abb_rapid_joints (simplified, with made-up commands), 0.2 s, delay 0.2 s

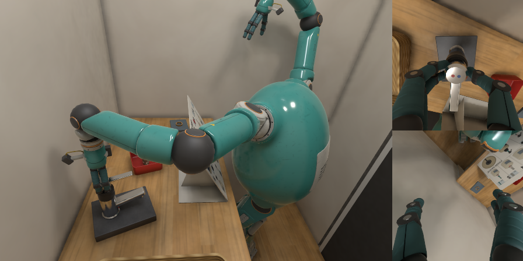R joints -6 147 76 86 -36 115 147, 248 -188 535, 20 0 -98, 0 100 0, 126, tips 0 -75 146, 12 74 147, -12 74 147. L joints 113 121 -109 92 -77 88 -38, 286 625 177, 0 0 -100, 88 -48 0, 32, tips 0 24 144, 12 -24 146, -12 -26 146. Torso joints 480. Base. Camera -230 832 703, 51 -66 -55, -77 -64 5
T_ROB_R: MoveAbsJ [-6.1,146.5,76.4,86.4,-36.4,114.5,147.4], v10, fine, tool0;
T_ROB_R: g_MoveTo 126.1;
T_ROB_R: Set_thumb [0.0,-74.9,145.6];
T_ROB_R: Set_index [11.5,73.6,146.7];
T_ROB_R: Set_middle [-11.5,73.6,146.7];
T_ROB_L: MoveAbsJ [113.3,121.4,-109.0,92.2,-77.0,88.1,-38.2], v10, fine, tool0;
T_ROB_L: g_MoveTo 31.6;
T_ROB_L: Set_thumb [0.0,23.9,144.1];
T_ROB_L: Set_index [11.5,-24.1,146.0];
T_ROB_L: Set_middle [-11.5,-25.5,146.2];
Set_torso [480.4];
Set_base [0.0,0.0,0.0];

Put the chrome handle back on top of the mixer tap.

T_ROB_R: MoveAbsJ [-5.9,147.0,76.5,85.9,-36.4,114.6,147.5], v20, fine, tool0;
T_ROB_L: MoveAbsJ [112.5,121.3,-110.4,92.3,-76.7,85.9,-38.6], v30, fine, tool0;
T_ROB_L: g_MoveTo 16.7;
T_ROB_L: Set_thumb [0.0,-13.0,123.9];
T_ROB_L: Set_index [11.5,7.1,133.0];
T_ROB_L: Set_middle [-11.5,6.9,132.3];
Set_base [-0.1,0.0,0.0];
